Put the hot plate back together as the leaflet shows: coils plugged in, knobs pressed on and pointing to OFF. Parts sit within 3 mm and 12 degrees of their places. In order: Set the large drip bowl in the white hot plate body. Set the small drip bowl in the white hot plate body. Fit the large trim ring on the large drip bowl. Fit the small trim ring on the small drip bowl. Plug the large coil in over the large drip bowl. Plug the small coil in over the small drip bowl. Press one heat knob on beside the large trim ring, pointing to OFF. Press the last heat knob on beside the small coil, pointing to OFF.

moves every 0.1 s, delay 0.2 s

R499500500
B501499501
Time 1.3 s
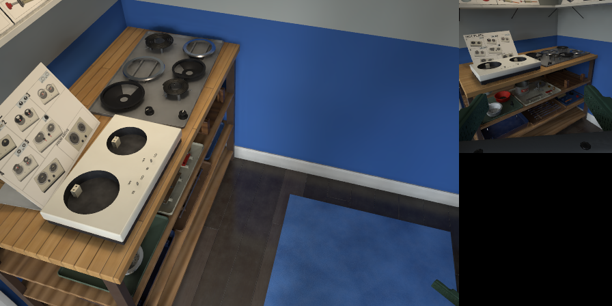C548 R589677315437507577577494563110e569601246

B503497503
B506493506
B510489509
B513486512
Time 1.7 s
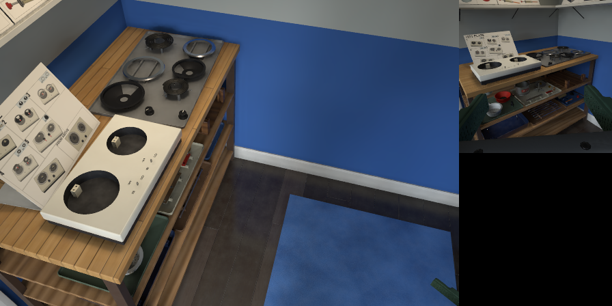C548 R589677317437507577577494564110e569601247

B516483514
B519479517
B522476520
B525473523
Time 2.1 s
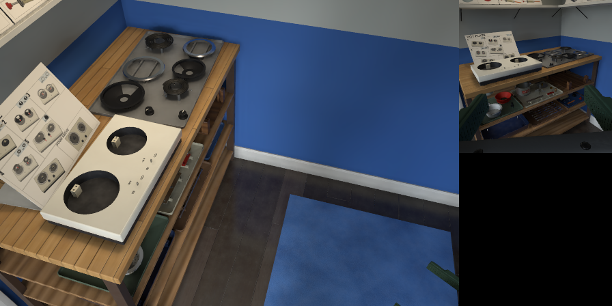C548 R591676326434507575574494567110e573601255

B528471526
B530468528
B533465530
B535462532
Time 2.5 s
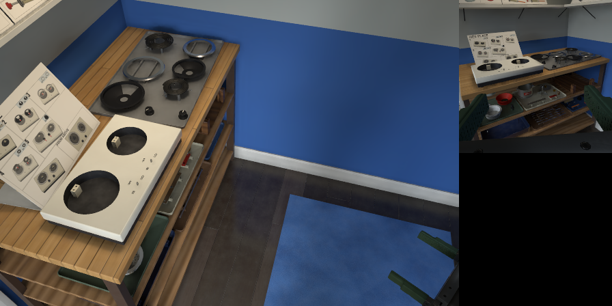C548 R593677343428507569569494572110e580601270

B538460535
B540459537
B542457538
B544454539
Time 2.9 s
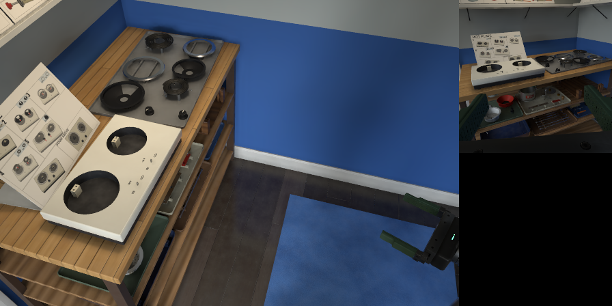C548 R593677368422507562561494579110e587601293

B545452541
B548450542
B549450544
B549450545
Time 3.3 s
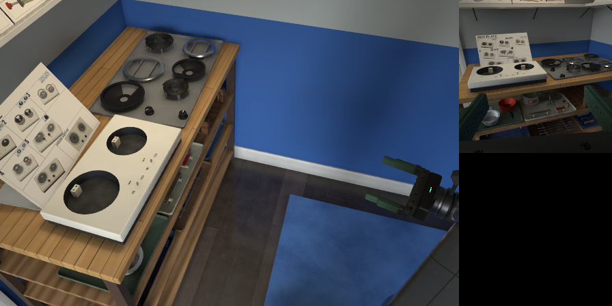C548 R589676395415507552551494586110e593601322

B549449545
B550449545
B551448546
B552447548
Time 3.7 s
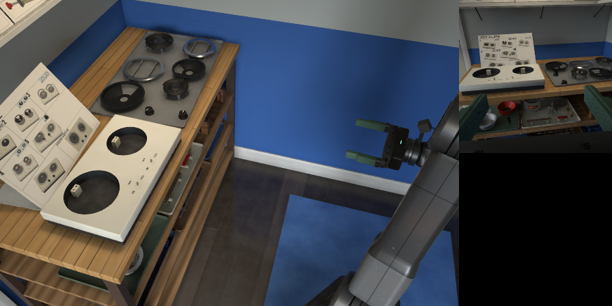C548 R580676428408507540539494592110e596601356

B551447546
R496501500 B551445542
B551447544
B550450545
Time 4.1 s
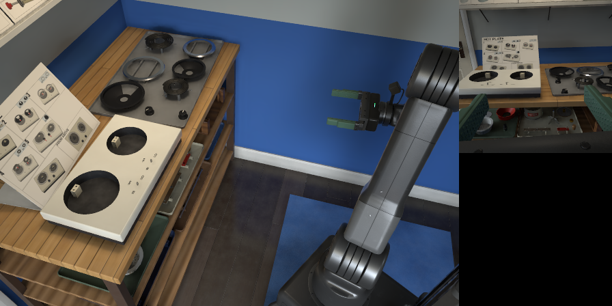C548 R571676459404506526525494597110e595602390

B549451545
B547451544
B547451543
B544454540
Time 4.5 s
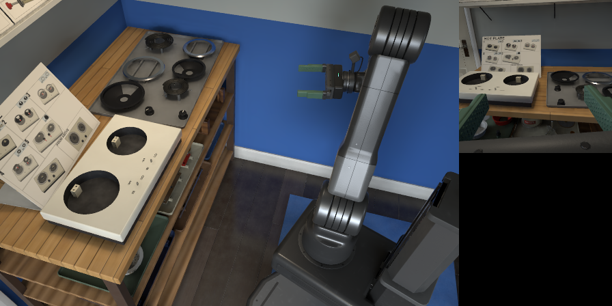C548 R554676486401507514513495599110e587601422

B542456539
B541458538
B539460536
B536462533
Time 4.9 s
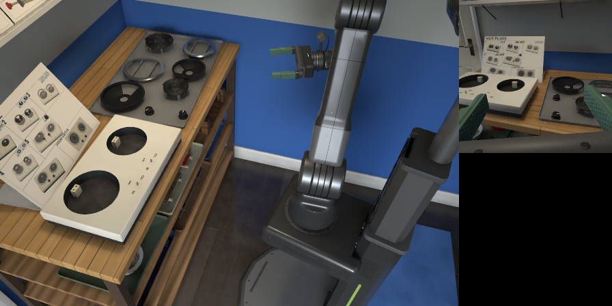C548 R532676510400508499499494600110e577601449

B534464531
B532466528
B529469526
B526472524
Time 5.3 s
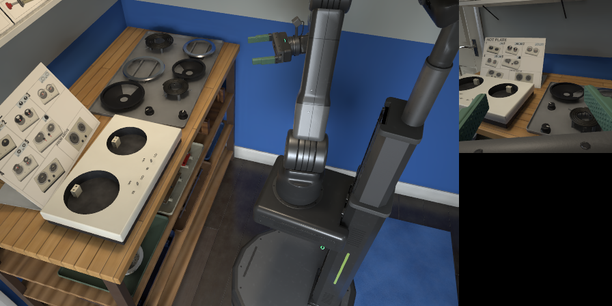C548 R516677530401507489489495599110e566601472

B523475522
B521478519
B518481517
B515484514
